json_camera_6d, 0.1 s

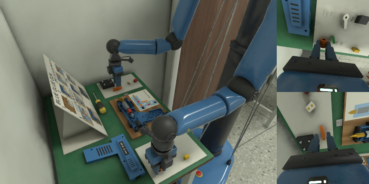R -122 -54 1029, 1 78 62, 48 54 -69, 27. L 76 278 644, 1 78 62, 89 -30 36, 21. Base. Camera 1432, -1 -78 -62
{"right": {"position": [-0.122, -0.054, 1.029], "rotation": [0.876, -0.305, 0.373, 0.482, 0.541, -0.689], "gripper": 0.027}, "left": {"position": [0.076, 0.278, 0.644], "rotation": [-0.464, -0.549, 0.696, 0.886, -0.298, 0.356], "gripper": 0.021}, "base": [0.000, 0.000, 0.000]}

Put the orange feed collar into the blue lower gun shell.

{"right": {"position": [-0.122, -0.054, 1.029], "rotation": [0.877, -0.305, 0.373, 0.481, 0.542, -0.689], "gripper": 0.027}, "left": {"position": [0.072, 0.248, 0.631], "rotation": [-0.464, -0.543, 0.700, 0.886, -0.294, 0.358], "gripper": 0.011}, "base": [0.000, 0.000, 0.000]}
